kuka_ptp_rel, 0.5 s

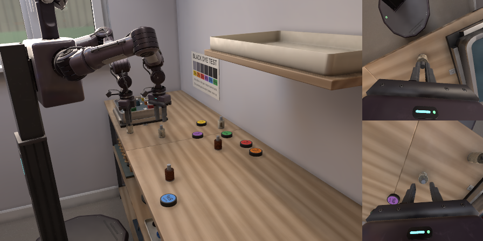R joints 112 44 -124 111 -67 8 138, 448 -205 98, 0 0 -100, -28 96 0, 36. L joints 103 2 -114 107 -64 6 150, 347 -45 66, 0 0 -100, 69 72 0, 12. Torso joints 730. Base. Camera -225 -1463 587, 50 80 -33, 84 -55 -6

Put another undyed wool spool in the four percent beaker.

R: PTP_REL {A1 0.02, A2 0.00, A3 0.02, A4 0.06, A5 -0.02, A6 -0.01, A7 0.06}
L: PTP_REL {A1 2.77, A2 1.44, A3 1.77, A4 1.80, A5 -1.15, A6 2.57, A7 1.49}
L: GRIP(0.3)
